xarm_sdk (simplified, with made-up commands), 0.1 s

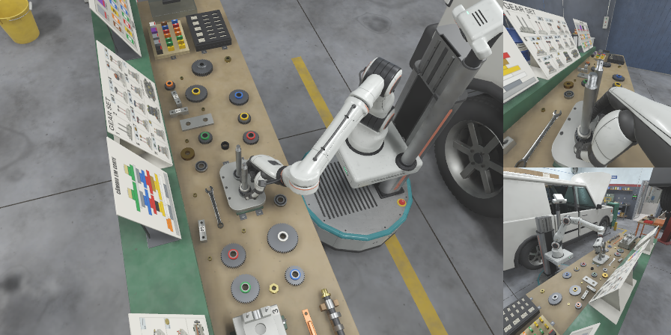R 656 184 884, 47 1 -88, 1 -100 0, 28, tips 22 32 177, 21 101 178, 9 61 102, -14 56 90, -30 55 81. Base. Camera 824 801 2060, -15 -50 -85, -96 28 1
arm.set_servo_cartesian([656.0, 184.2, 884.5, 180.0, -27.9, 0.7])
arm.set_gripper_position(172)
arm.move_thumb(21.5, 32.1, 176.8)
arm.move_index(21.0, 100.9, 177.9)
arm.move_middle(9.3, 61.0, 102.2)
arm.move_ring(-14.1, 56.2, 90.1)
arm.move_little(-30.2, 54.5, 81.2)
base.move(0.0, 0.0, 0.0)

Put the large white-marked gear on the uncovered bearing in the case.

arm.set_servo_cartesian([656.0, 184.3, 884.5, 180.0, -27.8, 0.7])
arm.set_gripper_position(170)
arm.move_thumb(21.9, 31.9, 176.9)
arm.move_index(20.8, 100.5, 177.9)
arm.move_middle(9.3, 61.2, 104.7)
arm.move_ring(-14.2, 56.3, 91.6)
arm.move_little(-30.3, 55.4, 83.7)
base.move(-0.2, 0.0, 0.0)
